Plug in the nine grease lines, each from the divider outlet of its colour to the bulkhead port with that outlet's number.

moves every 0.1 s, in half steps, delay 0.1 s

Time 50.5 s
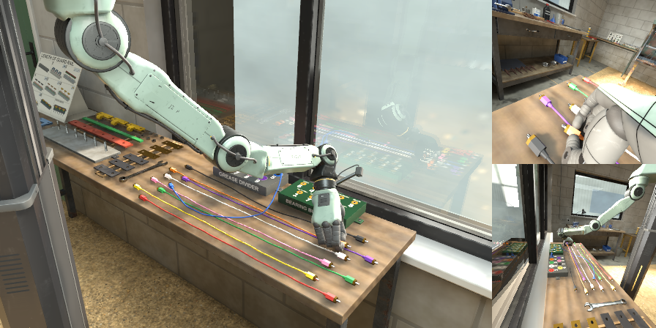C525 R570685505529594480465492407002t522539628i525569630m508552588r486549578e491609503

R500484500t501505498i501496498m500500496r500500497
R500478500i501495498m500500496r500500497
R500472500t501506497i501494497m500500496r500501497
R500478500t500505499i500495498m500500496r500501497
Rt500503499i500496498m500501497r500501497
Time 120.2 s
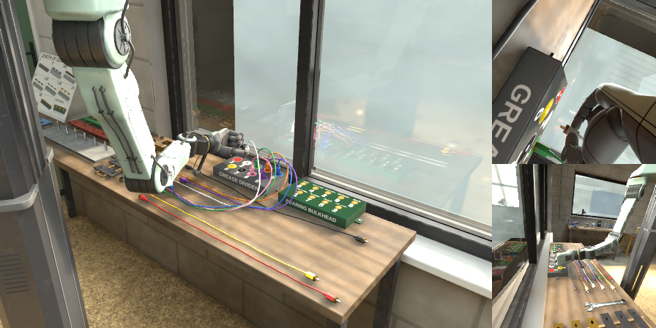C525 R506663623597524506494500600000t525541629i525567632m508554576r486552567e439628506

Ri502491494
hold
R502504501501500498500
R502516501499500494500
R502524501497500493500m500500501
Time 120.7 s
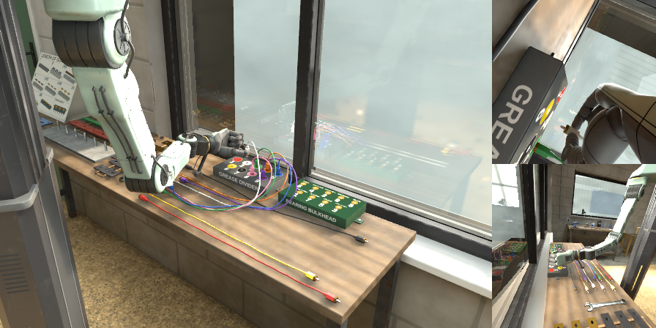C525 R506663623597524506494500600001t524541629i524567632m508555574r486552567e439628506

R499524502
R499520502498500499500i502490494
R500518500
R501514498t500509496
R501510498
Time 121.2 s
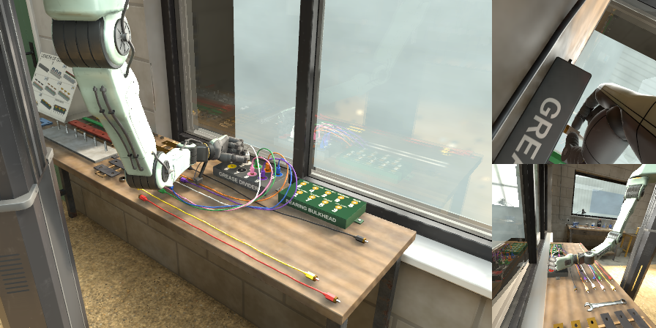C525 R506669623598521505494501600001t524541629i524567632m508555575r486552567e439626509

R501512498t500511495i502488493r500500501
Rt501514493i503486491
R501510498t502516492i503484490
R501508498t503518491i504483489
Rt503519490i503481487
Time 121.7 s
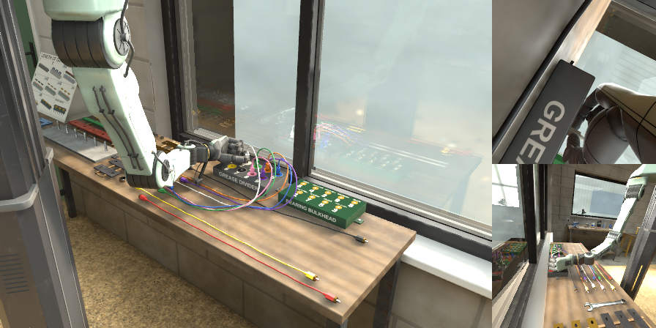C525 R506670623598521506494501600001t522541629i525567632m508555575r486552568e439626509

Rt504520489i503480486
hold
hold
Rt506529482i507473479
R501506498t506530480i507471477
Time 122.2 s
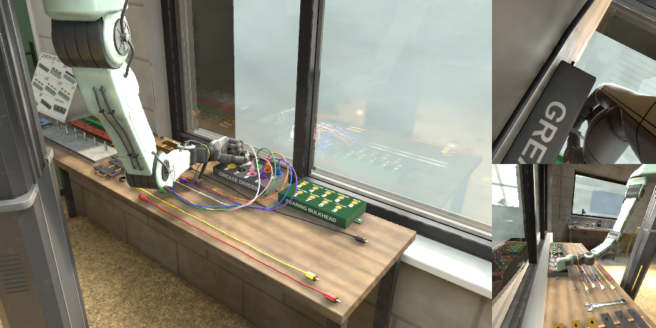C525 R506670623598521506494501600000t522541629i524567632m508555575r486552568e439626509

R501510498t506531480i507471476
R502512497
R502514497
R502516497
R504518498
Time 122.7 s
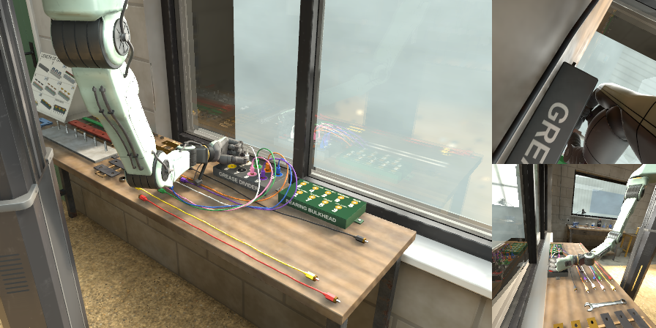C525 R506671623598521506494501600000t521542628i525568632m508555575r486552568e439626510

R504520495
R504522495
R504526495
R505528494
R503528492
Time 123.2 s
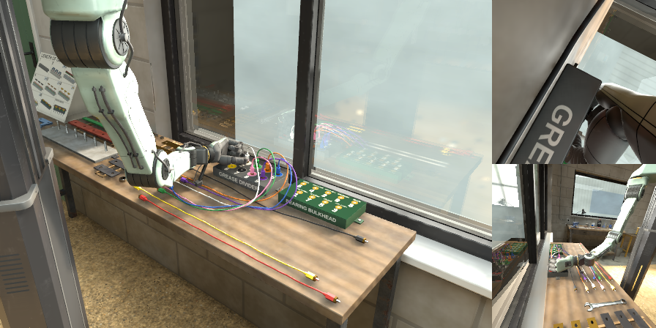C525 R506672623598521506494501600000t519543628i524568632m508555575r486552568e439625510

R503528492
hold
hold
R504512495
R502504497
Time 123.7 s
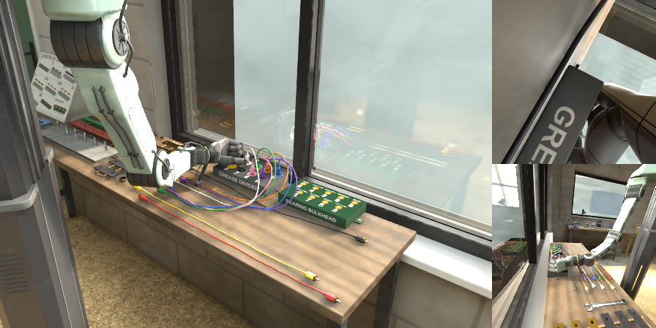C525 R506672623597522506494501600000t519543628i524568632m508555575r486552568e439625511

R503498500
R503496500
hold
R502496501
hold
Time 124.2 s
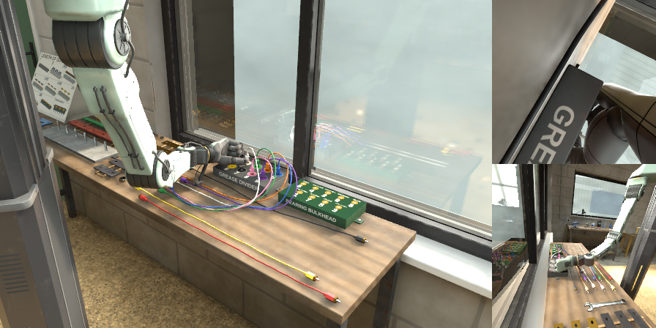C525 R506672623598521505494502600000t520542628i525568632m508555575r486552568e439626510

hold
Rt503516491i503483489
Rt499500500i500499500
Rt500499500i500501500
hold
Rt500499500i500501500
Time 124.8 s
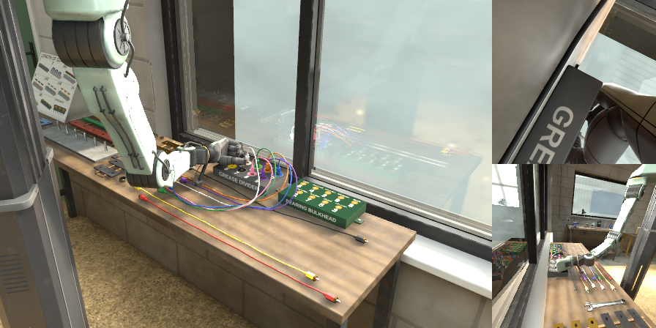C525 R505672623598521506494502600001t520541629i525568632m508555575r486552568e439626510

Rt500499500i500502500
Rt499495500i499506500m500500501
Rt500491500i498511498m500499506r500498505
Rt501489502m500498509r500499506
Rt502496500i499504499m500498509r500499506
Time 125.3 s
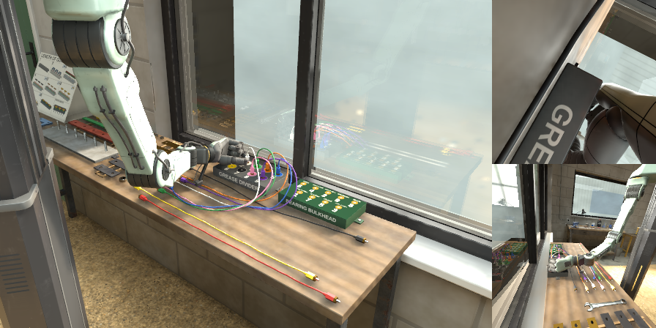C525 R506672623598521505494502600012t520534628i524577631m508554579r486551570e439626510

Rt502501500m500499508r500499506
Rt501504499r500498505
Rm500500503r500498505
Rm500500502
hold
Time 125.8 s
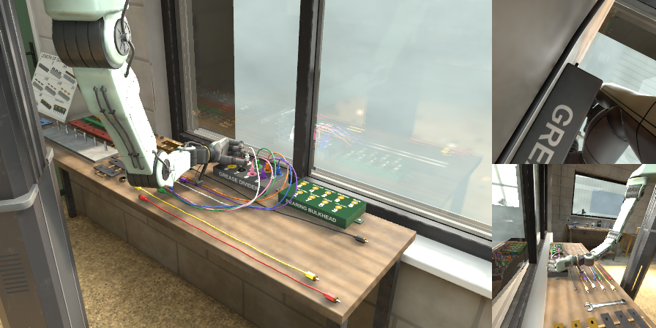C525 R506672623598521505494502600013t522534629i523579631m508552589r486549579e439626510

R497500500
R488498499
R474496498
R461486496502506504500
R449470492503518512500
R453454486505532521500
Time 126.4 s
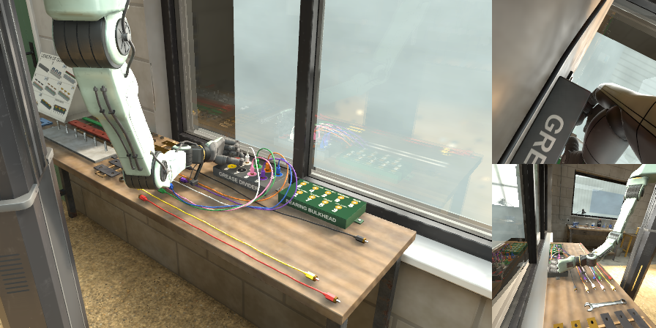C525 R501670623597522504496501600012t522534629i523579631m508552590r486548580e437626509

R474444474509548529500
R502442460514560535500
R527446443517566537500
R549454429519570536500
R563460420521572532500
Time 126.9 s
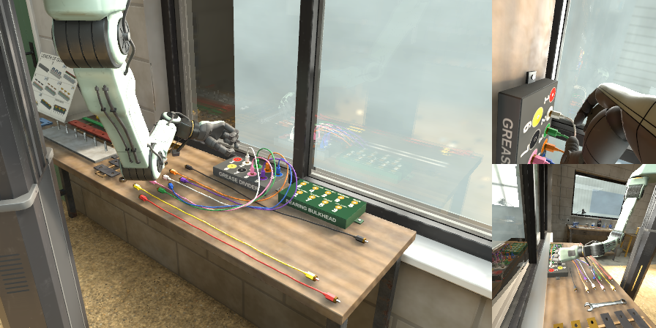C525 R496658612581549467540495591012t522534629i523579631m508552590r486548580e435623516

R571468413526572529500
R575474406528572526500
R581480403529574521500
R583484402531574515500
R583490402533574512500
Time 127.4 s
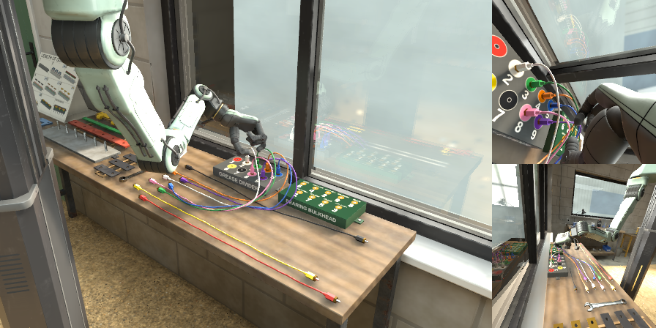C525 R513651587532578445589495545012t522534629i523579631m508552590r486548580e447619519

R583494402534572507500
R583496402533572502500
R583500402534574497500
R581504406534574495500
R578508406533572489500
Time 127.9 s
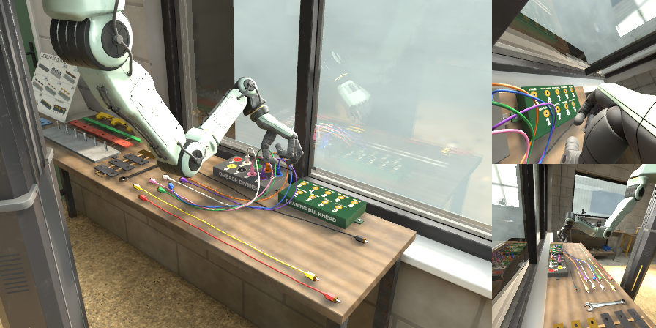C525 R531650564497593463599497484012t522534629i523579631m508552590r486548580e462619513

R576512409529570484500
R573514412527572480500
R573518417524572478500
R570524420520572475500
R567530425517572473500
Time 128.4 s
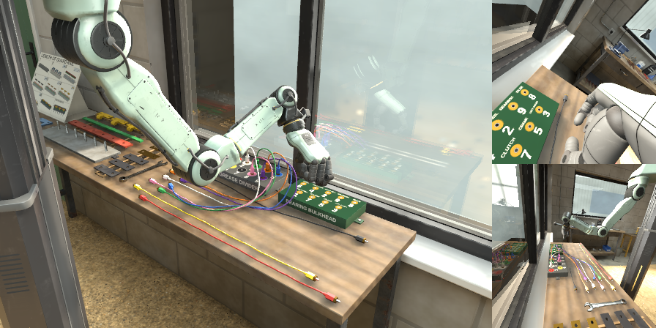C525 R552654541496600498565501424012t522534629i523579631m508552590r486548580e473619504

R565536428514572471500
R560544435511570471500
R553550444508566471500
R542552456505560476500
R531552468504550481500
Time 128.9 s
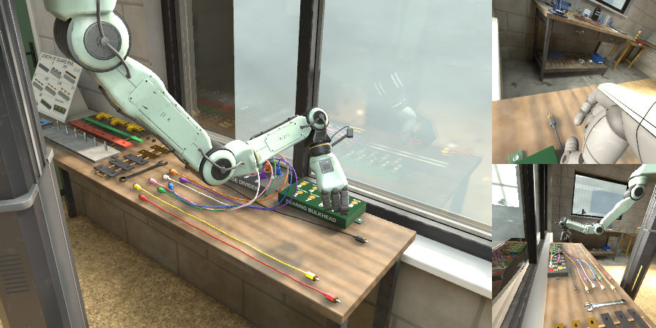C525 R571664522524597506504505400012t522534629i523579631m508552590r486548580e483616500

R520546480502538484500
R511538488501528491500
R506526495502518494500
hold
R500502500
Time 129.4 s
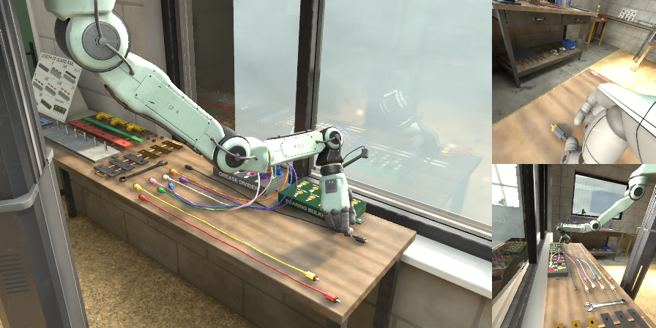C525 R578677514539592496466510407012t522534629i523579631m508552590r486548580e491609502

hold
hold
R510504497500498500500
R517510493500496500500
R523518489500496500500
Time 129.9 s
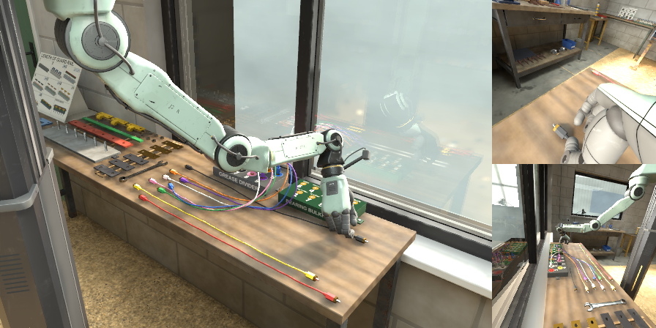C525 R580678514539592496466511406012t522534629i523579631m508552590r486548580e492608502

R523522489500496500500
R517522493
R510520497500498500500
R504516498
R501510498
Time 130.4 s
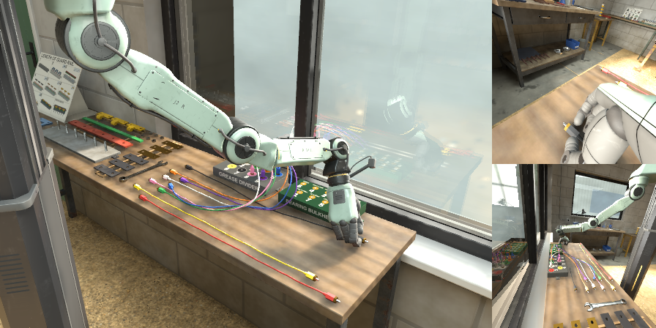C525 R584684512539592497469510405012t522534629i523579631m508552590r486548580e497603503

R500504500
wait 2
Rt500502500i500497500
Rt500504500i501495500
hold
Rt500503500i501495500
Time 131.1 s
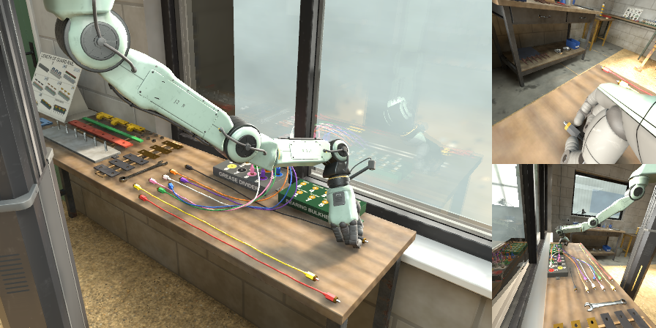C525 R584685512539592497469510405009t522536629i523576630m508552590r486548580e497603503

Rt500502500i500495500
hold
Rt500497500i499500500
Rt500500499i500499499m500500499r500500499
Rt500502498i500498498m500500497r500500497
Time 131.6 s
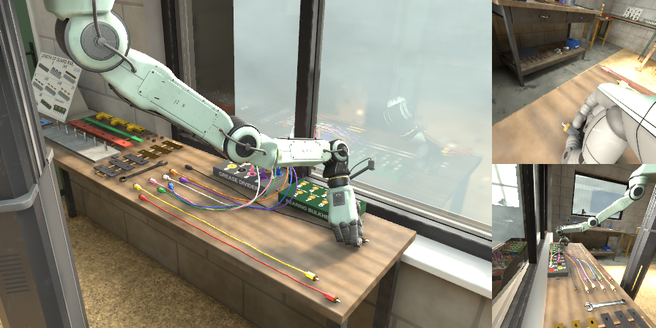C525 R584685512539592497469510405004t522538629i524571631m508552590r486548580e497603503

Rt500504498i500496498m500500496r500500496
R502498501m500500496
R502496501t500502500i500497500m500500496r500500497
R500490500t500502500m500500497r500501497
R498486499t500503500i500497500m500500497
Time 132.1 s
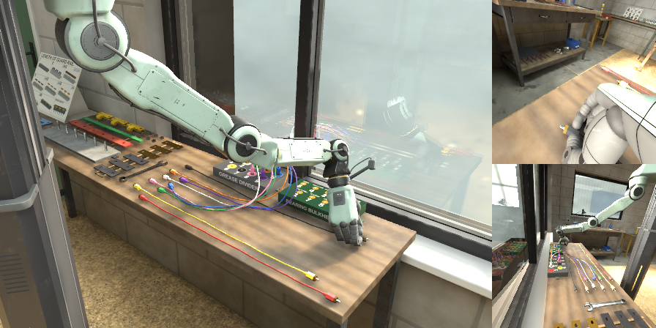C525 R584685512539592497469510405002t522540627i525569629m508552585r486548576e497602503

R498480499t501504499m500500497r500501497
R500472500t501503499m500500497r500501497
R500476500t501503499i501497499m500501497
hold
hold
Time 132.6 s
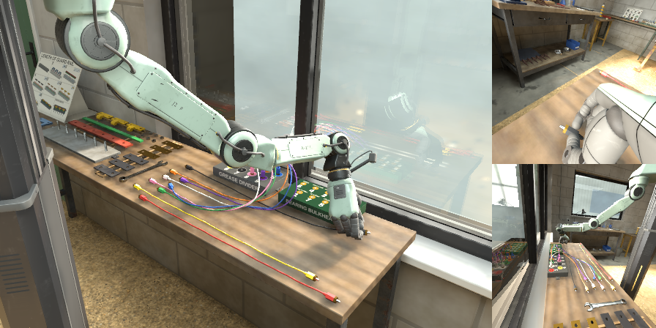C525 R584679512539592498469511405001t522540628i524568630m508552580r486550571e495605502

hold
hold
R500480503496488502500t500506498i500495497
R498462506495474504500t501509497i501492496r500501499
R489452512493466507500t501509496i501491495m500500498r500501498
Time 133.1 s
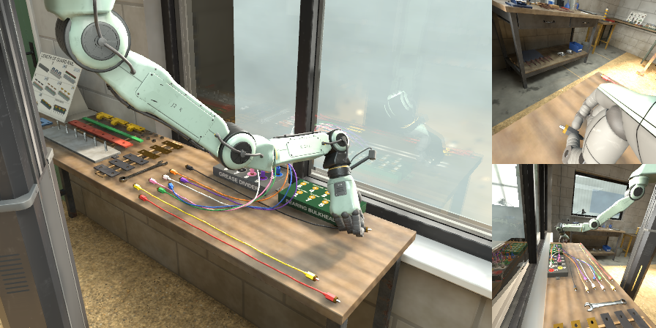C525 R584677512539592498473509404001t522540628i525568631m508553579r486550571e494606502

R484450515491458509500t501511495i502490494m500501498
R476448522492450511500t501512495i502488494
R464450529491444516500
R457452535489440519500t502513494i503487493m500500501r500500501
R448454544485436521500
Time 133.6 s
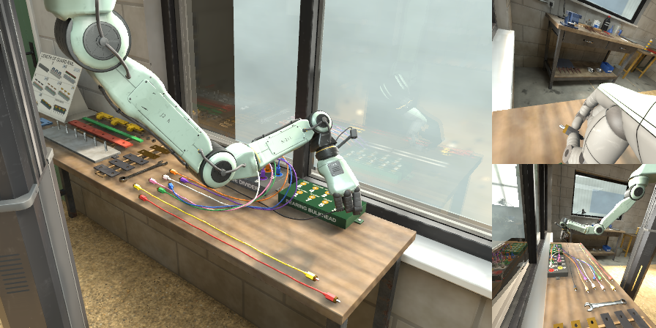C525 R577662519526596506520501402001t522541629i524568631m508554577r486551569e482617498

R441456551484434523500t502514493i503486492m500499502
R435462559480430525500i501486491
R429466564477426525500t502515492i500485490
R423470568471426523500
R419476570469428519500
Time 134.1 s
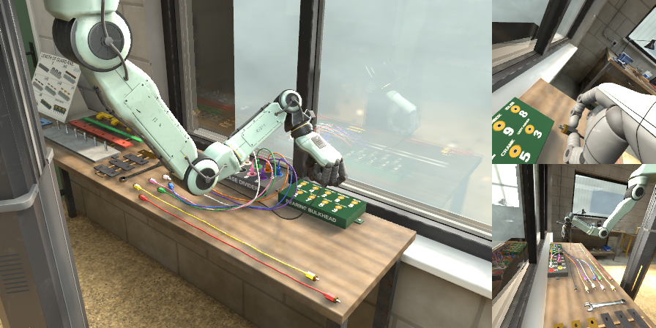C525 R559651534503600496577495436000t521542629i527568631m508553579r486551570e471623498

R419480574467428515500t504517491i504484490m500500499
R418482576462428512500
R417486580461428506500
R417488583462428502500t504518490i504483488m500501499r500500499
R416492585461430496500
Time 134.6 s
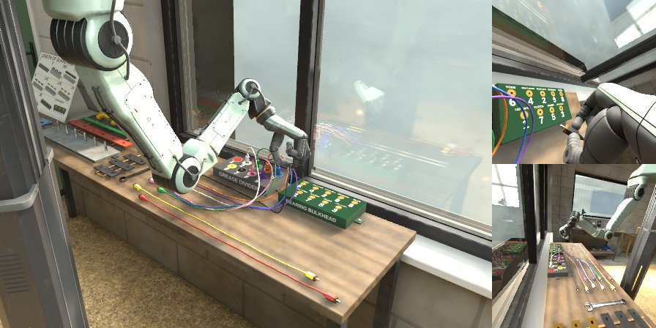C525 R536645554508592462600493502000t522541629i524568631m508553578r486551570e459625504

R415496587463430490500t504519490i504482488
R417500588465428484500t504520489i504481487m500500499r500500499
R419504587468428479500
R422510587472430474500
R427516588474430471500
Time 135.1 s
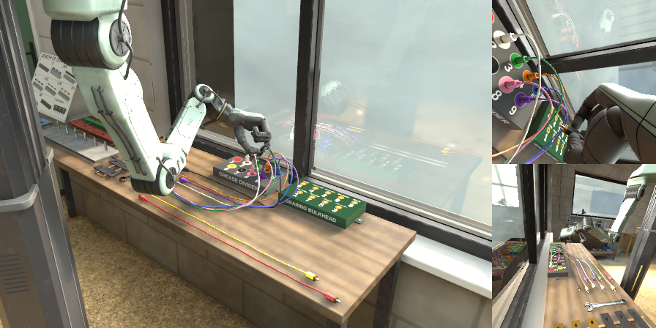C525 R515644578551571452574492567000t522541629i525568631m508554577r486551568e444628504

R432526587476428468500
R443532582480428466500
R455542571486434465500
R470550558489440467500
R488556541493448473500
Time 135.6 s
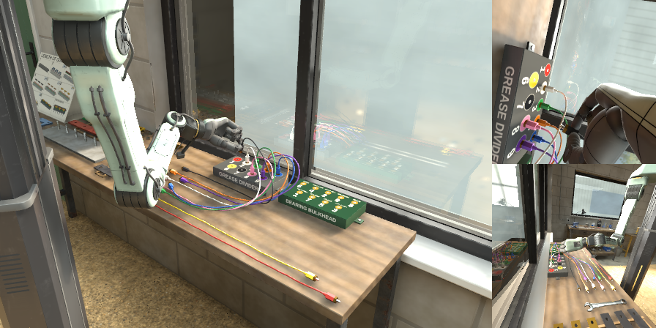C525 R500651601591540487517495598000t522542629i525568631m508554576r486551568e435632495

R503556527494460478500
R509546514496472485500
R511534505497482490500
R510520500498490496500t504519490i503482488m500500499r500501499
R506508499500496500500t504515493i503486491m500501498
